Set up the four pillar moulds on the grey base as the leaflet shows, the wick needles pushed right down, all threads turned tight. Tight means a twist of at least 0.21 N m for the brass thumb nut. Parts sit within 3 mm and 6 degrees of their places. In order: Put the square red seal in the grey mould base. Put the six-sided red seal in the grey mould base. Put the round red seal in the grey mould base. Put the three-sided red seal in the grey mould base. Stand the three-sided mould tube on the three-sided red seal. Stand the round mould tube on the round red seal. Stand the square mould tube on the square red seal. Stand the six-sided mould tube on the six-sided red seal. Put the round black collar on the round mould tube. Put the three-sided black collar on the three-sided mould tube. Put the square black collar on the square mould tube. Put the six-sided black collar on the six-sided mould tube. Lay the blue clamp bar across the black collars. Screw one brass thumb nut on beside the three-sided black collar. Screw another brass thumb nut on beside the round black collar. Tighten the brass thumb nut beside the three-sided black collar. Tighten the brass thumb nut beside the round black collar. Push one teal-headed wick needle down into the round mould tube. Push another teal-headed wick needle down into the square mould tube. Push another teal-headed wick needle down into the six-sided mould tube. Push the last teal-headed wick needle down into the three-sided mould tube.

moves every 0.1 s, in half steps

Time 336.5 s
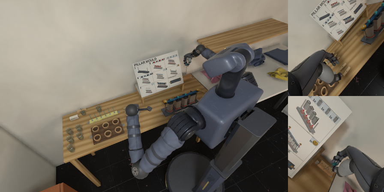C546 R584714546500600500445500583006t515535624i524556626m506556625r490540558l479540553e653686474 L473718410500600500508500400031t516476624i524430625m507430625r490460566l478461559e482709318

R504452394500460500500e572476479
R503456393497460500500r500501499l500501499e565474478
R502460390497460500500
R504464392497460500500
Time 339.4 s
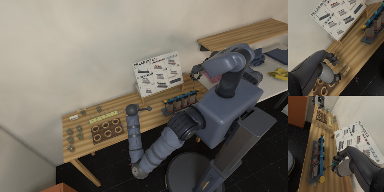C546 R586701479500600500401500513006t515535624i524556626m506556625r490542557l478542552e679686457 L473718410500600500508500400031t516476624i524430625m507430625r490460566l478461559e482709318

hold
R500504500496500499500
R498506499493500499500
R498504499
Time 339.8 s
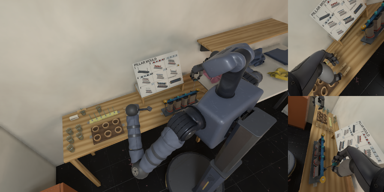C546 R586702479500600497401500513006t515535624i524556626m506556625r490542557l478542552e679686457 L473718410500600500508500400031t516476624i524430625m507430625r490460566l478461559e482709318

R500502500498500499500t500508498i499495498m501497499r500501500
R501500498498500499500
hold
R500500500
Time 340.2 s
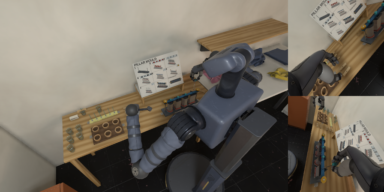C546 R586702479500600496401501513006t515535625i524556625m507556626r490543557l478542552e678686457 L473718410500600500508500400031t516476624i524430625m507430625r490460566l478461559e482709318

hold
hold
hold
R498502499504500498500
R498504499507500498500
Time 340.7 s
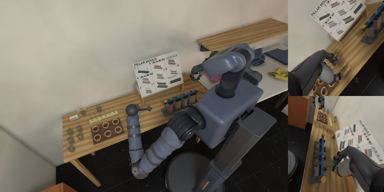C546 R586702479501600497401501513006t515535625i524556625m507556626r490543557l478542552e678686458 L473718410500600500508500400031t516476624i524430625m507430625r490460566l478461559e482709318

R498506499505500497500
R498508499
hold
hold
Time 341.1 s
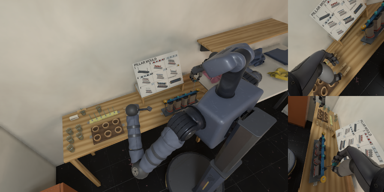C546 R586703479503600499401503513006t515535625i524556625m507556626r490543557l478542552e678686458 L473718410500600500508500400031t516476624i524430625m507430625r490460566l478461559e482709318

hold
Rt502515495i499493498m499493497
R501502498t503524490i498489495m499489494
R503506500t503527488i497487494m499487493
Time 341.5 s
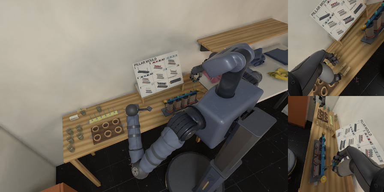C546 R586704479502600499401502513004t515537624i524555625m507556625r490543557l478542552e678686457 L473718410500600500508500400031t516476624i524430625m507430625r490460566l478461559e482709318

R503512500i496486494m499486493
R503516500t503526489r500500499l500500499
R503516500
R502514501
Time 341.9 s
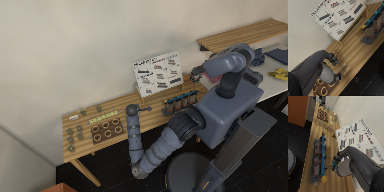C546 R586705479502600500401502514005t516536624i523556625m508555625r490543556l478542551e679687456 L473718410500600500508500400031t516476624i524430625m507430625r490460566l478461559e482709318

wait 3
Rt502520492i498489496m498490495
Rt501507498i500496499m499497499
Rt500499500i500501500m500501500
Rt500498500i499502500m501502500
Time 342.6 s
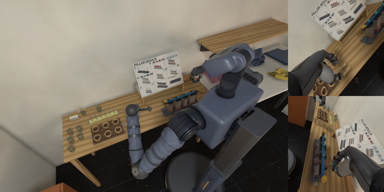C546 R586706479502600500401502514006t516535624i524556625m507556625r490543556l478542551e679687456 L473718410500600500508500400031t516476624i524430625m507430625r490460566l478461559e482709318

R500498500t500497500i500504500m501504500
R500482500t500497500i500504500m501505500
R498470499500500503500t500490500i500511500m500512500r500500503l501498504
R497468500t500492500i500509500m499510500r500499504l500499503
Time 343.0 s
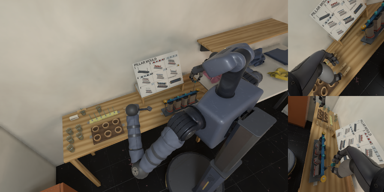C546 R586703479502600500401502513018t516530625i523562626m508562625r490542557l478541551e679686457 L473718410500600500508500400031t516476624i524430625m507430625r490460566l478461559e482709318

R499480502500500503500t500495500i500506500m498506500r500498507l501498506
R499492502r500499504
R500498500r500501504l500500503
R500498500r500500502l500500502
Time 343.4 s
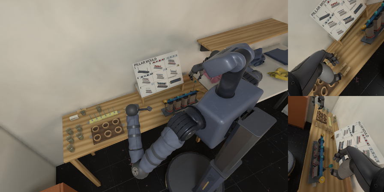C546 R586700479500600500401500513029t516525624i523568626m506568625r490541563l478539557e679685458 L473718410500600500508500400031t516476624i524430625m507430625r490460566l478461559e482709318

Rr500500502
hold
Rr500499501l501500501
Rr500499501
Rt500508500i498494500m498493500
Rt500513500m497494501
Rt501514500m498493501
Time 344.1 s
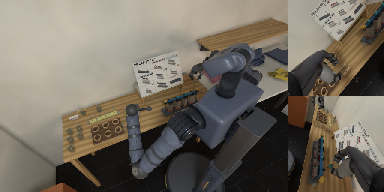C546 R586700479500600500401500513018t516531625i522564626m505564626r490540566l479539559e678685458 L473718410500600500508500400031t516476624i524430625m507430625r490460566l478461559e482709318

Rt501510499i499494500m499492499
Ri500494500m500491498
Ri500494500m500492498
Ri500492499
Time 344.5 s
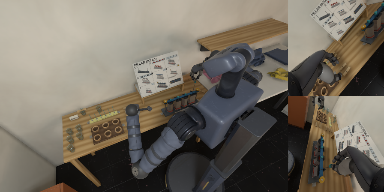C546 R586700479500600500401500513000t517541624i521558626m504554624r490540566l479539559e678685458 L473718410500600500508500400031t516476624i524430625m507430625r490460566l478461559e482709318

Ri499494498
hold
hold
R504510495
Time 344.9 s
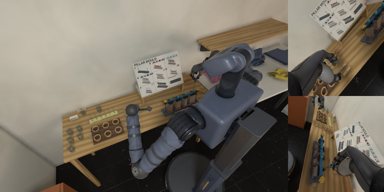C546 R586700479500600500401500513000t516540624i521553624m504552624r490540566l479539559e678685458 L473718410500600500508500400031t516476624i524430625m507430625r490460566l478461559e482709318

R506518492
R505518494
R501514498
R499518502i501498500
